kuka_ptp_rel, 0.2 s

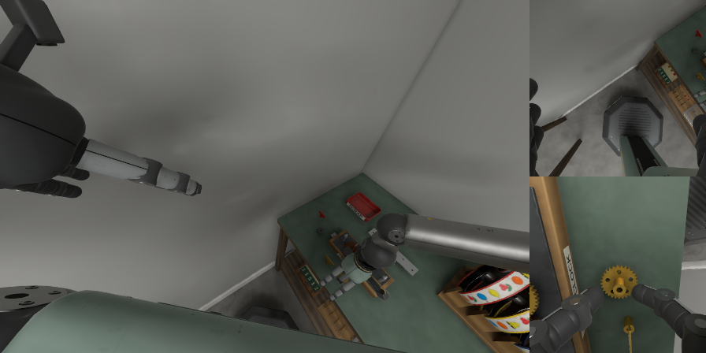R joints 74 56 -110 125 -66 -26 26, 336 -249 53, 0 0 -100, -64 77 0, 23, tips 0 -21 145, 23 98 133, 0 20 147, -23 98 134. L joints 23 132 64 144 -66 67 -82, 244 194 593, 42 0 -91, 1 -100 0, 126, tips 0 76 145, 23 -74 147, 0 -74 147, -23 -74 147. Torso joints 846. Base. Camera 131 12 752, 66 10 -74, 15 -99 0

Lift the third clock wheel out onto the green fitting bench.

R: PTP_REL {A1 3.49, A2 2.91, A3 0.54, A4 0.94, A5 -1.82, A6 3.38, A7 -1.35}
R: GRIP(24.2)
R: SET_index({index_x 0.0, index_y 0.9, index_z -0.6})
R: SET_ring({ring_x 0.0, ring_y 1.7, ring_z -2.0})
L: PTP_REL {A1 -0.03, A2 0.05, A3 0.04, A4 -0.02, A5 0.06, A6 0.00, A7 0.07}
